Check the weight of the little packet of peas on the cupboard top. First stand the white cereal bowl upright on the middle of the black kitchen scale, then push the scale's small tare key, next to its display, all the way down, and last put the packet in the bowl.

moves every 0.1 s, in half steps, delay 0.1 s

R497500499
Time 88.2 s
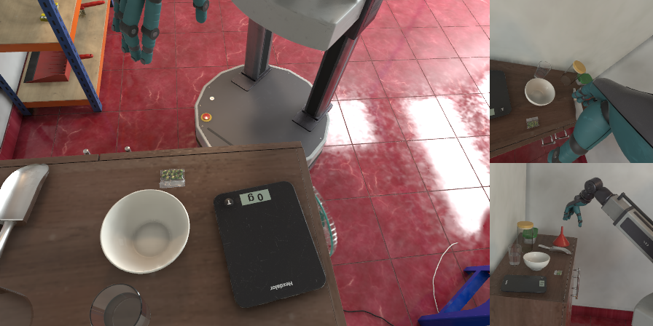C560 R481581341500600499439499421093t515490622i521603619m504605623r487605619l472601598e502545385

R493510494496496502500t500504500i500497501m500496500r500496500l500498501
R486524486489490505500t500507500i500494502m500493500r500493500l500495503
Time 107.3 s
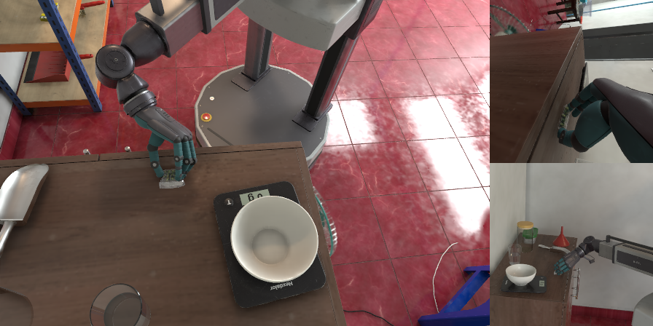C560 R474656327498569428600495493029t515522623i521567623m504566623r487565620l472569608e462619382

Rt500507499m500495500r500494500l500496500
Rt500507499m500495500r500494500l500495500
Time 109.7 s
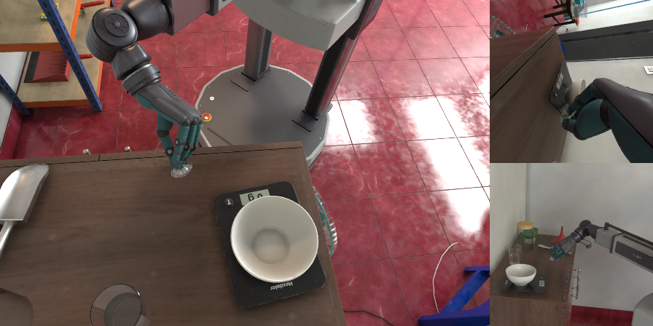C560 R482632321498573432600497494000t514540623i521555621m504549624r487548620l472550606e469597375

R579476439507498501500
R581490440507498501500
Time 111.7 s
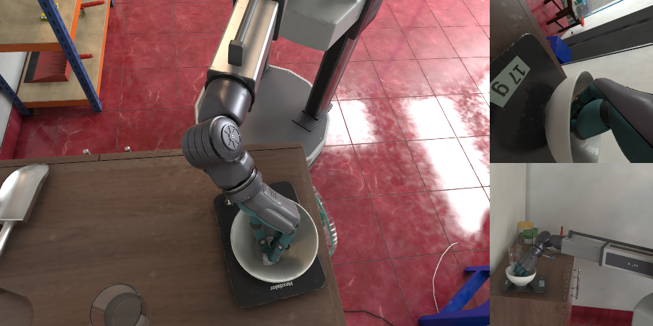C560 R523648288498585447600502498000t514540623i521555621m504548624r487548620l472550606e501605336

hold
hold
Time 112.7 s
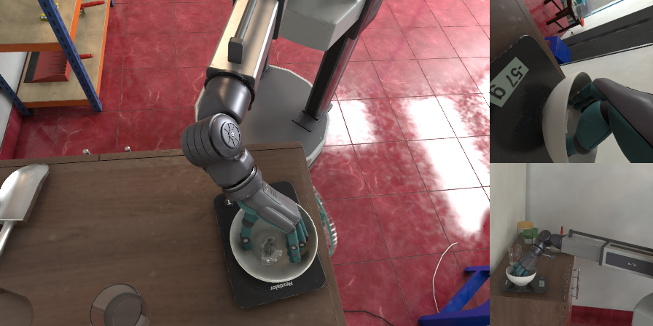C560 R523647288498585447600502498062t515509623i521586623m504586624r487586621l471588605e501604336

R499430518491502499500t500498499i500501499
R499418524488502498500t499500500i499500500
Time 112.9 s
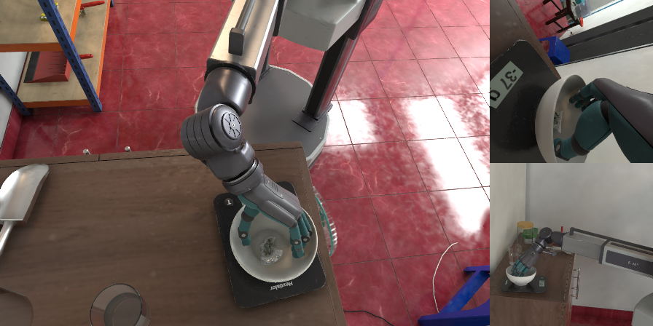C560 R522642289497584446600502497070t516504622i521590623m504590623r487589620l472590604e501600338

R499414529486504497500t499501500
R499416533486504497500
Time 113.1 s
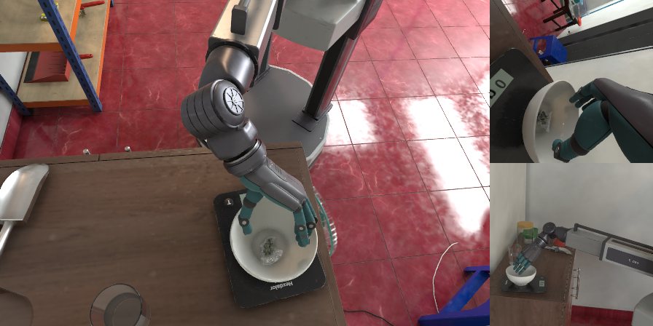C560 R523633292497581442600501497071t515504622i521590622m504590623r487591619l472591604e502593343

R498418538483504496500
R499424539481504497500
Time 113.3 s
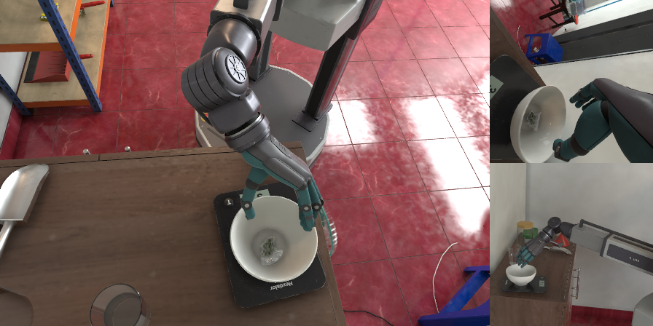C560 R523623296497578438600500495070t515505622i521590623m504590623r487591619l472591604e502587349

R498438536484502498500i501500500
R499456529488502498500
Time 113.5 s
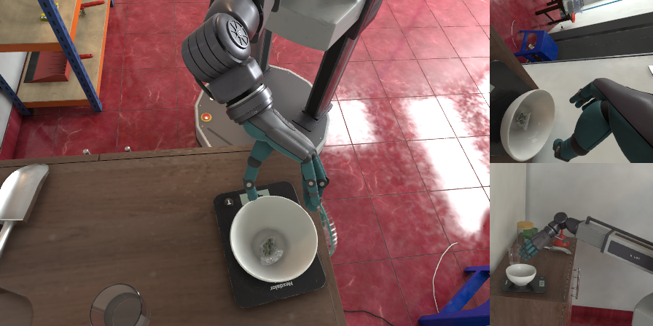C560 R523615300496574432600499493070t515505622i520590623m504590623r487591619l472591604e503582356

R500476515493502499500
hold
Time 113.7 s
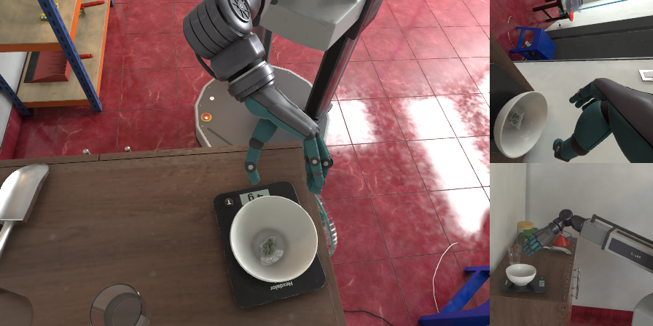C560 R523609303496571429600498493070t515505622i521590623m504590623r487591619l472591604e503579361

hold
R496500500
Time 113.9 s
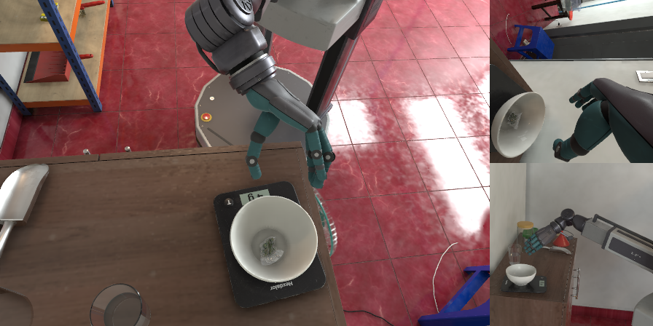C560 R523608304496570428600498492070t515505622i521590623m504590623r487591619l472591604e503578362

hold
hold
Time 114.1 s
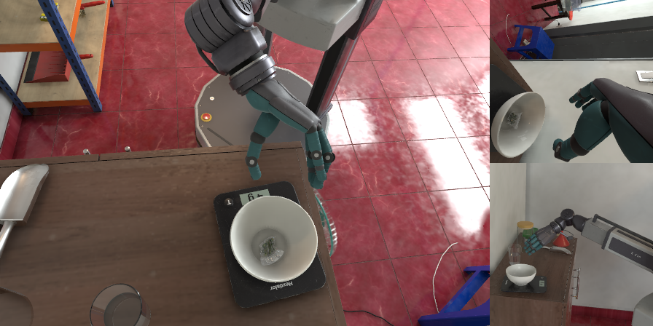C560 R523608304496570428600498492070t515505622i521590623m504590623r487591619l472591604e503578362

hold
hold
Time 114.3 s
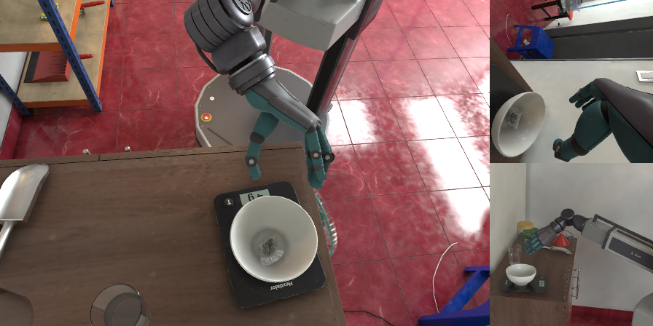C560 R523608304496570428600498492070t515505622i521590623m504590623r487591619l472591604e503578362

hold
hold
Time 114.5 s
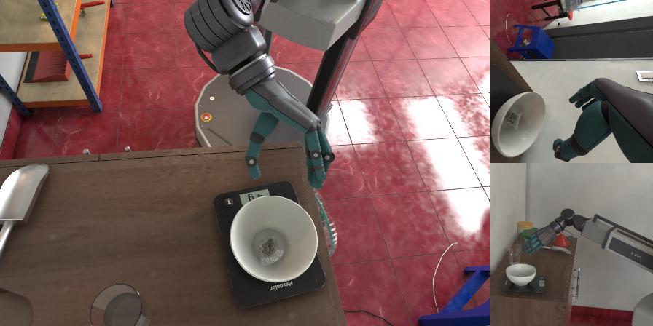C560 R523608304496570428600498492070t515505622i521590623m504590623r487591619l472591604e503578362

hold
hold
